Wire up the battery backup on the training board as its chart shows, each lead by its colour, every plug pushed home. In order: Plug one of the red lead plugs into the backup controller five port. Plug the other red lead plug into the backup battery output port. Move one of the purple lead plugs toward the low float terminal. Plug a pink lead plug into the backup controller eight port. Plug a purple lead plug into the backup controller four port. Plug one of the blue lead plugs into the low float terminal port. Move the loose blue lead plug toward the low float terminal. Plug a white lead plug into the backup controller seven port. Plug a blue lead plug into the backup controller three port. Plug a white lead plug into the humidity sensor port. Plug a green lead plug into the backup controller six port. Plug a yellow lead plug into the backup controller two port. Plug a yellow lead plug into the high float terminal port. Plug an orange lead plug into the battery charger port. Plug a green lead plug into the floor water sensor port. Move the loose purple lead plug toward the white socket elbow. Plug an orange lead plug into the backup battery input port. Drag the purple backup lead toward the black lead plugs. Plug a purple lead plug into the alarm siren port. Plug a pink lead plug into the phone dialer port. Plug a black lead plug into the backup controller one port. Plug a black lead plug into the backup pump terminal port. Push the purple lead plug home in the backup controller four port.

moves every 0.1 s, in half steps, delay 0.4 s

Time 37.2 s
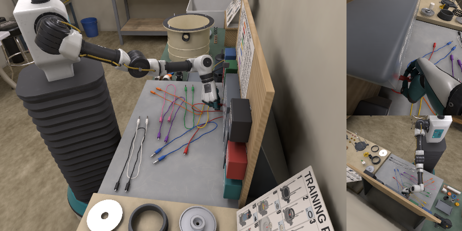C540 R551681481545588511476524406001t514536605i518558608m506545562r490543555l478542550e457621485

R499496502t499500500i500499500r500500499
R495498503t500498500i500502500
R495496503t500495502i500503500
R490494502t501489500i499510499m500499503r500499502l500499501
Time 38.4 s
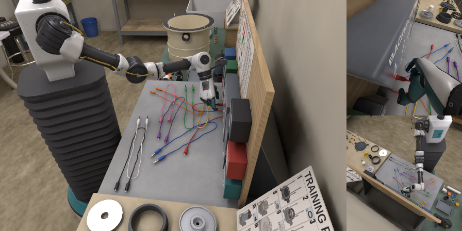C540 R547676481544589512479523405035t514513611i515584613m506543571r490541562l478539556e453627484

R471490387485452502500r500499501
R467496380485448502500
R461494383485444502500
R454492395485442502500
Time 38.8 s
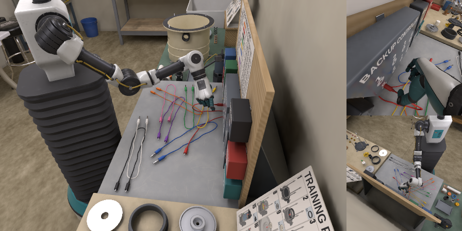C540 R540669470538591515501516401036t515511612i515582613m506543574r490541565l479539559e445638477

R449492407486440504500
R444496419486440507500
R437500426485440508500
R436508436486444509500
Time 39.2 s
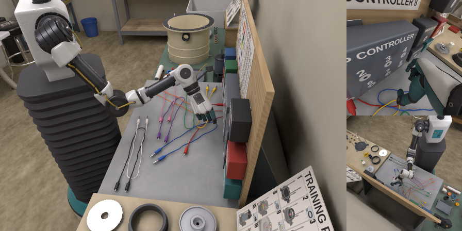C540 R534669445530594518537506407036t515511612i515582614m506543574r490540566l479539559e435648453

R437514445488450508500
R442520451489456506500
R448526459492462506500
R454536465492466506500
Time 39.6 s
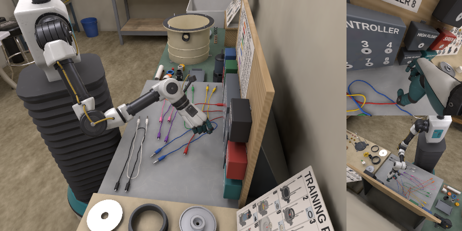C540 R521669429518597518572500431036t515511612i515582614m506543574r490540566l479539559e421644418

R458550472493470505500
R470554482496480502500
R484548494499488502500
R495532503
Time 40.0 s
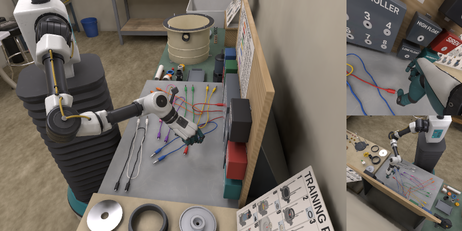C540 R509675418508599515590499456036t515511612i515582614m506543574r490540566l479539559e411619389

hold
hold
hold
R500498503t500501499i500499498
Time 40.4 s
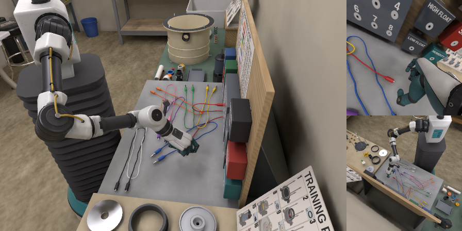C540 R504686415504599513595500468036t515511612i515582614m506543574r490540566l479539559e406616386

R502500510t502512494i502488494
R504504517
R506508521500498500500t501510496i501490497
R506512521t500502499i501495499
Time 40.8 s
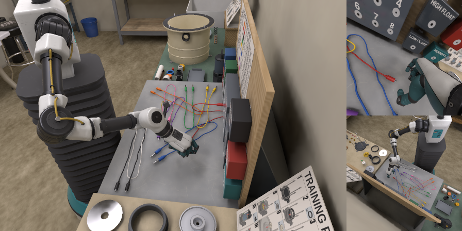C540 R504686415504599513595500468036t515511612i515582613m506543574r490540566l479539559e406617387

R507514522500498500500
R507518522
R507522522500498500500t501503500
R506524521
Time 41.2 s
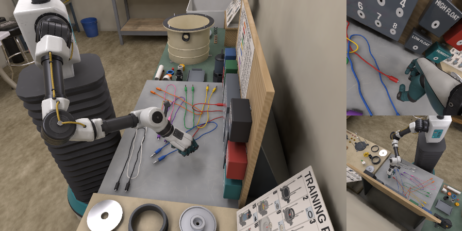C540 R505688418504599513595500469018t517523606i517570608m506543574r490540566l479539559e405624390

R504526511t500502499i500496499r500500499
R502524504t500501500i499500500r499500500
R499522502t500503499i501497499m500500499r500500499
R500516503t500501500i500502500m500500501r500500501
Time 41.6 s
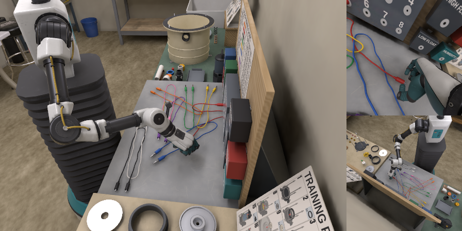C540 R506692423504599514595500470016t517524607i517568608m506543574r490540566l479539559e404633398

Rm500500501
R499502502i499502501
Rt500499501
hold
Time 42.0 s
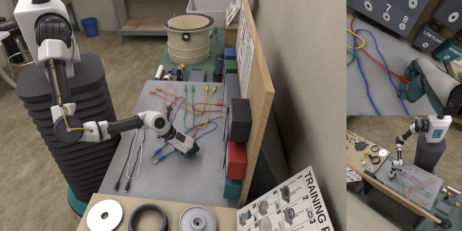C540 R507697423504599514595501470012t517527606i518566607m506543573r490540565l479539559e403639404

hold
Rt501504501i501496501
hold
R499502502i500495500
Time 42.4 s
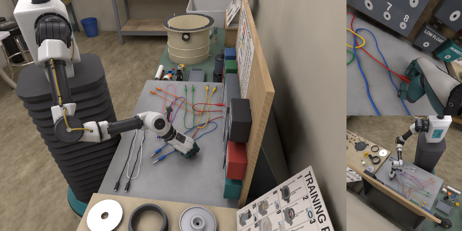C540 R507698423504599514595500470013t517527606i517567607m506543575r490540566l479539559e403639405

Rt500503500i500495500
Rt500503500i500495500
Rt500501500i501495500
Rt500497500i501495500
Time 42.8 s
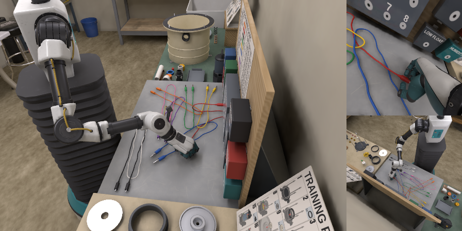C540 R507698423504599514595500470009t518529607i518563608m506543575r490540566l479539559e403639405

Ri501495500
Rt500503499i500497499m500500499
Rt501514495i502490494m500500497r500500498l500501498
Rt503524489i504483487r500500497l501500497
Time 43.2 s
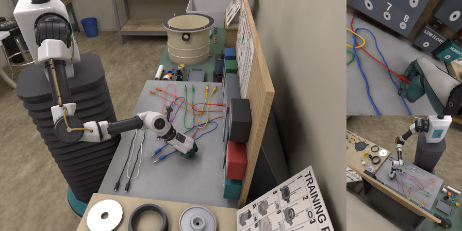C540 R507698423504599513595500470005t518531606i518558608m506543575r490540566l479539559e403639405

Rt503525486i504479485m500500497r500500497l501500497
Rt503524486i503479485m500500497r500500497l501501497
Rm500500497r500500497l501500497
Rm500500497r500500497l500500498
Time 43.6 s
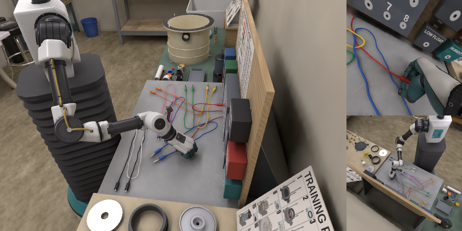C540 R507698423504599513595500470002t517532605i520555607m506543573r490540565l479539558e403640405

Rt504523485i505478484m500500497r500500497l500500498
hold
R500488500500498500500t504523485m500500497r500501497l500501498
R502462501500494500500
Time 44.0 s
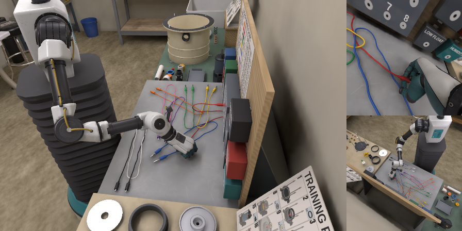C540 R507698424504599513595500470000t517534605i519556607m506543569r490540561l479539554e403640405

R506440502500482500500t504522486i505478484m500500497
R511436502499464502500t503518490i504481488r499501498l500501499
R517452499497452503500t503516492i504483490m500501498l500501499
R520474499499452502500t502513493i503485491
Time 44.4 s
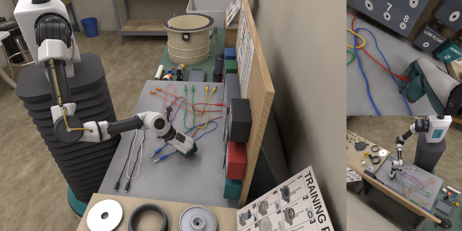C540 R507697423504599514596500471000t517535605i519556608m507543565r490540558l479540552e403639404

R517496499500458500500t503516491i504483489m500502499r500502499l500501499
R513508498498464499500
R511510499498466499500
R510510498500466500500t502512493i503486491
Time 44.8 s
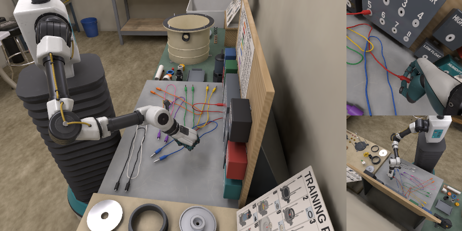C540 R509686423500599513600501496001t517535606i518557609m507544563r490541556l478541551e408626393

R508508497500466500500t502512494
R507506495500466500500
R504500498500466500500
R504496498500464500500t502511495i503487492
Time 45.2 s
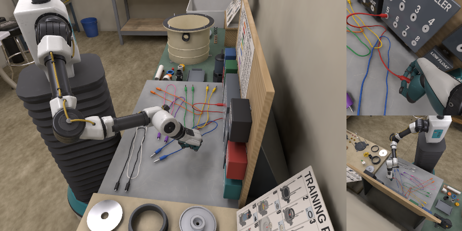C540 R512688423497599512598501522001t517535606i518557609m507546562r490543555l478542550e412624392

R503492497500462500500l500500501
R501488496501460498500i503487492
R500488494501458498500
R498492493500456500500
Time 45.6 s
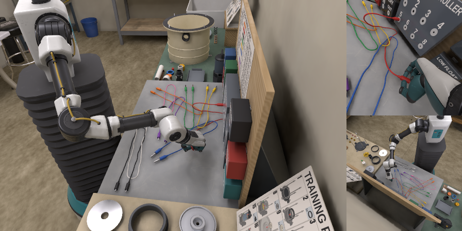C540 R513690421494599511589501545002t517534606i519557609m507546562r490543555l478542550e417623394

R498504496500456503500
R498520496500456503500
R497534500502466501500
R496540502500480500500
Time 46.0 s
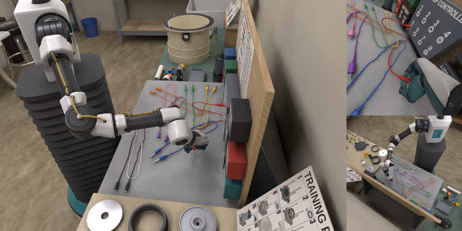C540 R514689420492599510573500568002t517534606i518556609m507546562r490543555l478542551e423622395

R496534502
hold
hold
R497496500
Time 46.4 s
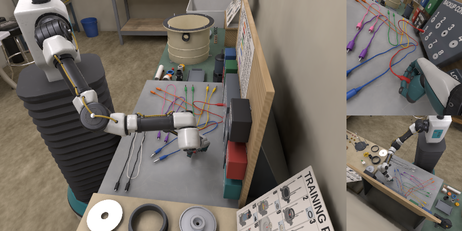C540 R514694419488599508553500585002t517534606i518556609m507546562r490543555l478542551e432627404

hold
hold
hold
hold
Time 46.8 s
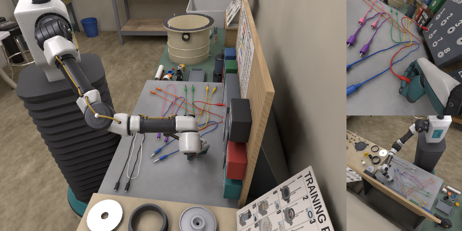C540 R513698419488599507551500586002t517534606i518556609m507546562r490543555l478542551e434629408

Rt501509496i502489494
Rt500504499i501496498
Rt500499500i500501500
Rt500497501i500503500
R499496502t500495500i499504499
Rt499485500i498517498m500499505r500499502l500500502
Rt497479507i496526504m500498507r500498506l501498505
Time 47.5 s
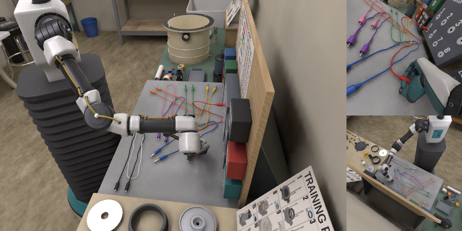C540 R513698419488599507551500586003t517534607i518557609m507546562r490543555l478542551e434629408

Rt497486505i497519505m500499508r500499504l501497506
Rt498490504i499509504m500499507r500498506l501499503
Rt498491502i500503502r500499505l500500502
Rm500500503r500499505l500500502
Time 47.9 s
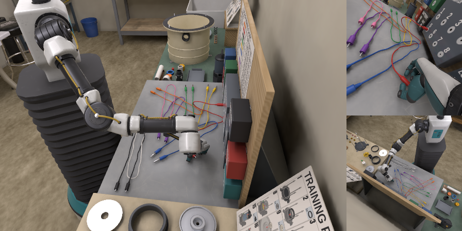C540 R514697419488599507551500586024t516520608i516574609m507544566r490542558l478541553e434629408

Rt498492502r500500502
R494504500t499493502r500500501
R494502500l501500501
R496496499i500502501
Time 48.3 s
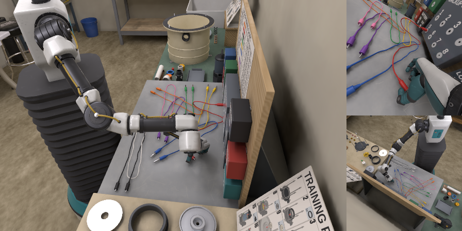C540 R514696419489599507551500586034t515513611i515582613m507543573r490540564l478540557e434628407

R496478499500506500500
R498456499500512500500t500496501i500499500l500499501
R502438501499524502500t501502500i500498499
R505438504500534503500t501504499
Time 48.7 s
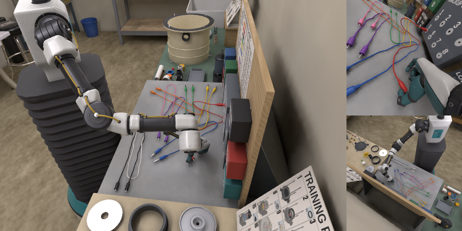C540 R514696419488599507551500586038t514511612i515583614m507544574r490540566l479540559e434628407

R505448507500540503500t501504499
R508456507499542504500
R508466507497542503500t500501500
R509470505497542503500
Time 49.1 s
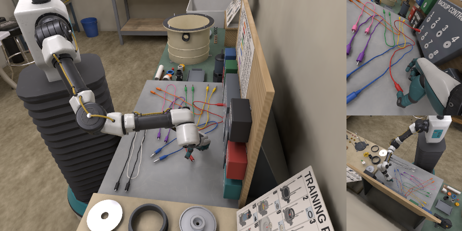C540 R514688419488599507561502579040t514508613i515583614m507544574r490540566l479539560e430625401

R506476505498540506500
R506480505498540506500
R508484507496542505500
R506486505496546505500
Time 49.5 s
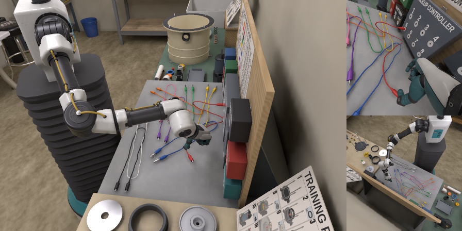C540 R516680420488599510581504558037t515511613i515582613m507544574r490540566l478539560e425618393

R506488505496548505500
R506490505496552505500
R506490505496554505500
R505490507496560505500
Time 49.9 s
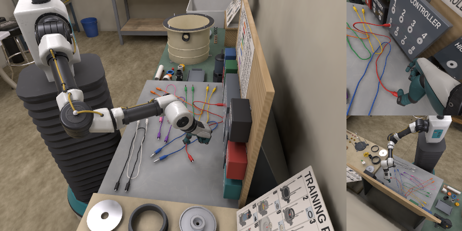C540 R518676421488599511594508532037t515511613i515582613m507544574r490540566l478539560e422617391

R502492504496564502500
R500492506497566500500
R496494505497566497500
R493492505498566496500
